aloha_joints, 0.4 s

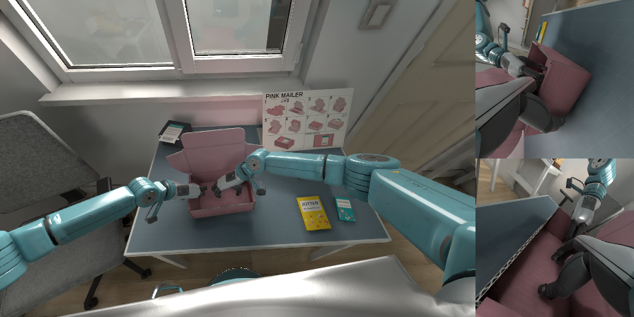R joints 58 22 -88 74 84 -38 -45, 440 -20 17, 1 0 -100, 9 100 0, 58, tips 15 11 124, 21 83 126, 4 83 126. L joints 46 40 -78 90 62 -26 -54, 464 115 21, 44 0 -90, 1 100 0, 23, tips 15 -33 123, 21 -71 125, 4 -69 125. Torso joints 327. Base. Camera 133 -12 655, 60 -9 -80, -15 -99 0
[0.804, 0.691, -1.364, 1.565, 1.080, -0.452, -0.946, 0.24, 0.015, -0.033, 0.123, 0.021, -0.071, 0.125, 0.004, -0.069, 0.125, 1.007, 0.382, -1.532, 1.286, 1.469, -0.665, -0.778, 0.60, 0.015, 0.011, 0.124, 0.021, 0.083, 0.126, 0.004, 0.083, 0.126, 0.327, 0.000, 0.000, 0.000]

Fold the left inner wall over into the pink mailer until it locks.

[0.806, 0.694, -1.365, 1.562, 1.081, -0.456, -0.947, 0.00, 0.017, -0.049, 0.118, 0.021, -0.055, 0.121, 0.004, -0.060, 0.122, 1.004, 0.365, -1.553, 1.257, 1.449, -0.678, -0.765, 0.59, 0.014, 0.011, 0.124, 0.020, 0.082, 0.125, 0.005, 0.083, 0.126, 0.326, 0.000, 0.000, 0.000]
